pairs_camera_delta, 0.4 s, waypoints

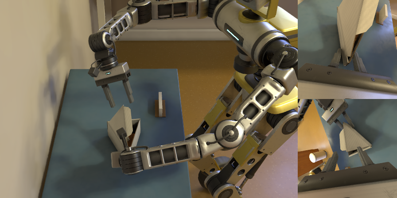R -91 8 1421, 31 92 24, -91 21 35, 59. L -70 188 1422, -10 4 99, 99 -8 10, 34. Base. Camera 1835, 0 -77 -63

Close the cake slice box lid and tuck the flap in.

R: position x=+5 y=+39 z=-5 rotation rx=+0.0 ry=+0.0 rz=+0.4 grip=-7 | L: position x=+0 y=+3 z=+2 rotation rx=-0.4 ry=+0.1 rz=-0.1 grip=-5 | base forward=+0 left=+0 turn_left=+0.0
